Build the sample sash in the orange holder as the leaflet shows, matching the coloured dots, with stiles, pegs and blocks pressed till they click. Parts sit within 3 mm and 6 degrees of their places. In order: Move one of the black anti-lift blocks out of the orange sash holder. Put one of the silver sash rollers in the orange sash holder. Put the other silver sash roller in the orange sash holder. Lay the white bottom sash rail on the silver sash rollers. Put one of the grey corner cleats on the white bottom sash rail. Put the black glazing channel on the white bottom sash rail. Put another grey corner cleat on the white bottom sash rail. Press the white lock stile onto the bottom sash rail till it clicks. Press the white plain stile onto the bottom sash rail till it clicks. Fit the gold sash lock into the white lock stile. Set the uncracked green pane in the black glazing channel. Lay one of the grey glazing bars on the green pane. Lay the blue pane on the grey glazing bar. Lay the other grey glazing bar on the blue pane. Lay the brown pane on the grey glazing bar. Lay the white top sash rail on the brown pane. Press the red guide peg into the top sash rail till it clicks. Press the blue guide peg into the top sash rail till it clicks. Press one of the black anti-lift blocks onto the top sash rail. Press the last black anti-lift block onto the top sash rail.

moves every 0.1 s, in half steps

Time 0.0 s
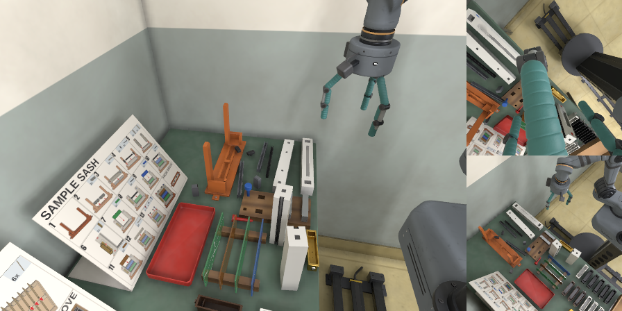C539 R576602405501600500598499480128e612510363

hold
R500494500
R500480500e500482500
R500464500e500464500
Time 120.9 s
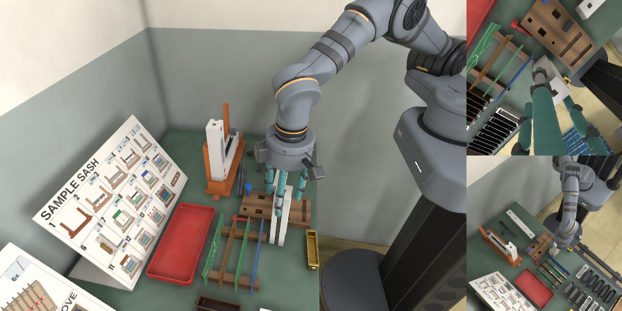C539 R527636369500600501532499595068e573535395

R500520500
R500508500
hold
R500500500498500500460
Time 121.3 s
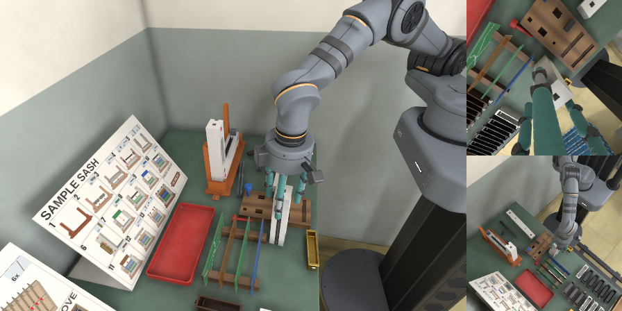C539 R527638369500600501532499595068e573536395

R500500500500500500460
R500500500500500500460
R500500500500500500460
R500500500500500500460
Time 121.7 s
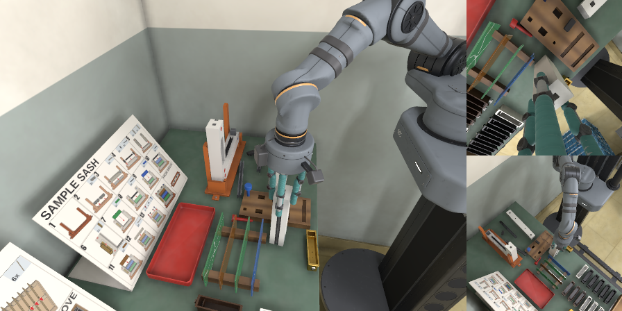C539 R527638370500600501532499595048e573536395

R500500500500500500460
R500500500500500500460
R500500500500500500460
hold
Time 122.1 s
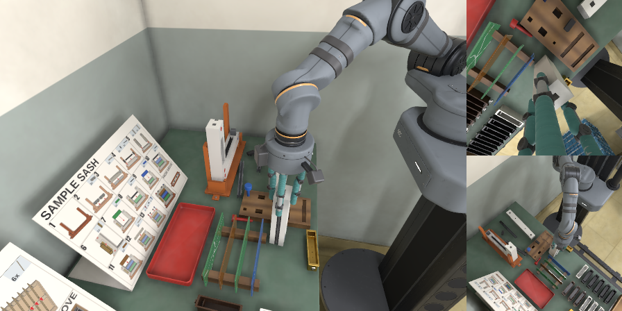C539 R527638370500600501532499595047e573536395

hold
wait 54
R500472500
R501446504
R506436517
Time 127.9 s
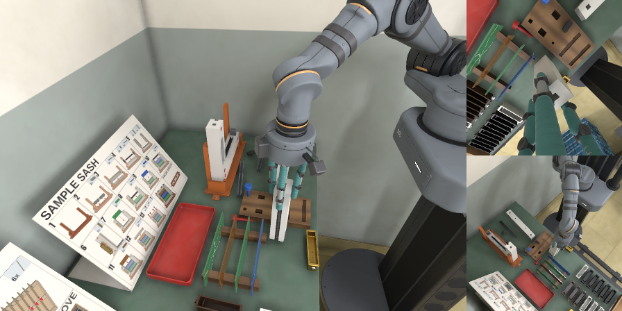C539 R527631370500600501532500595047e574533396

R517444533500498498500
R528460561
R534474584500498498500e535452549
R531480597500496498500e528452555
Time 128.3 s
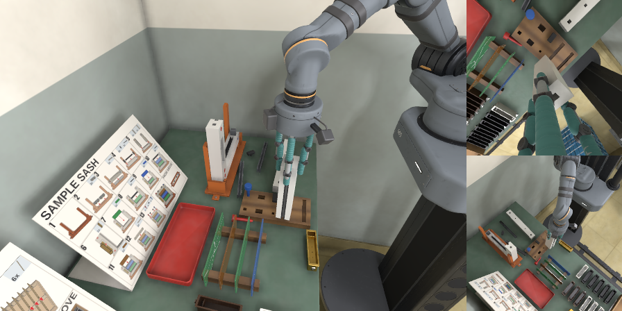C539 R533623384500600499531501595047e581523404

R518480603
R494482600501498498500
R473484598501498498500
R459486597502498500500
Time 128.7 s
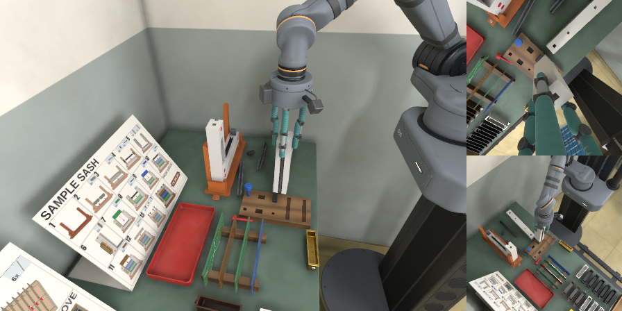C539 R531619406501600499529500596047e583518415

R454486596502496500500
R454486596
R454486596502498501500
R454486596502498501500
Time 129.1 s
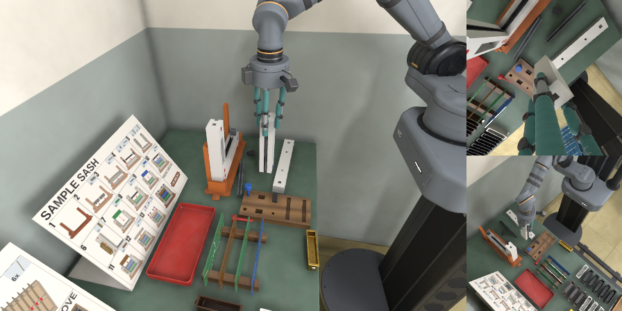C539 R521617427502600499527500596047e576520425

R454486596502496501500e472522544
R454486594
R454488596500498502500
R454488594500498502500
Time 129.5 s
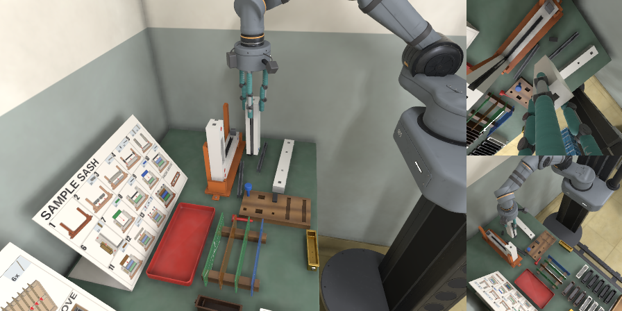C539 R511614447502600498525501597047e568525436

R454488596502496501500
R454486596
R454486596502498501500
R457486591502498501500
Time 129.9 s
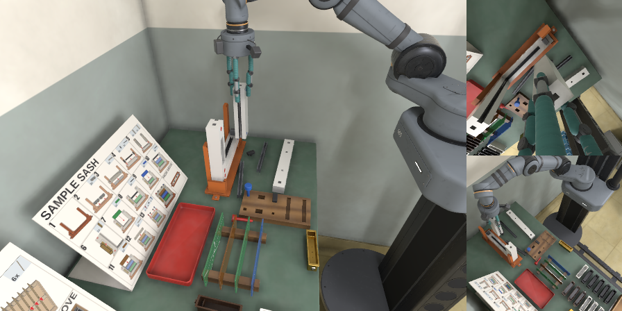C539 R502611467502600498522501597047e556531445

R459490583
R472504561505498503500
R485516537
R494510518
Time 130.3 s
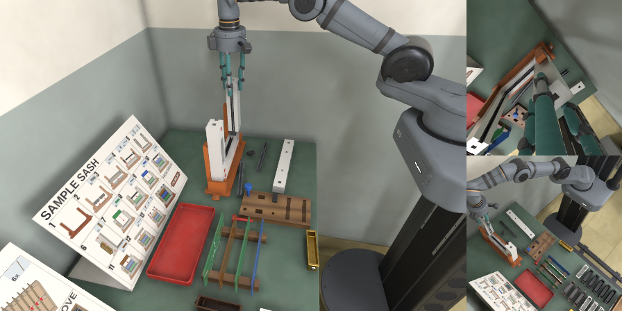C539 R497613478501600500521500598047e548539450

hold
R498498500500500500500
R500500498
hold
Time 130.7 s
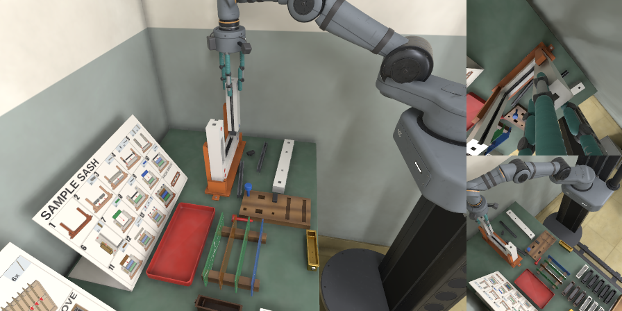C539 R496613479501600500521500598047e548540451

hold
hold
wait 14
R496502501
R492506502500502502500
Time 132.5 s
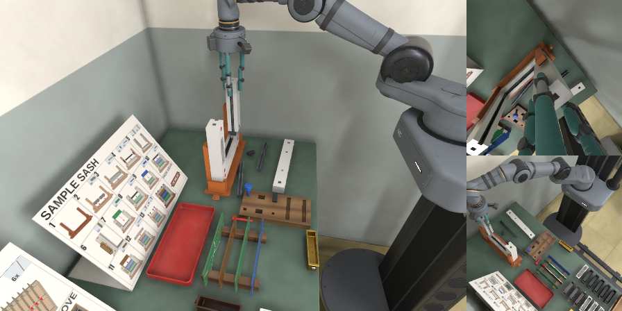C539 R496613479501600500521500598047e547540451

R492510502
R498508500
R500506500
R500506500
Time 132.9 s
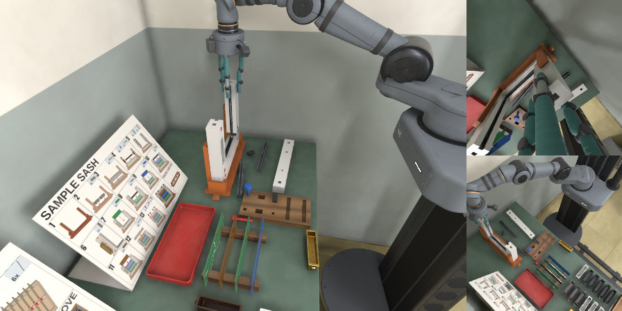C539 R495615479500600500522500598047e547541451

hold
hold
hold
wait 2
R500512500
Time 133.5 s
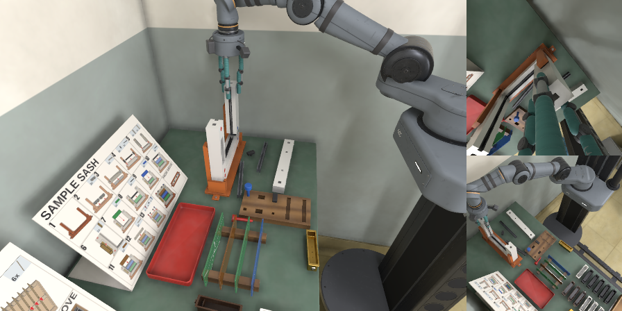C539 R495616479500600500522500598047e547541451

R500526500e501518506
R500528500
R500522500
R500516500
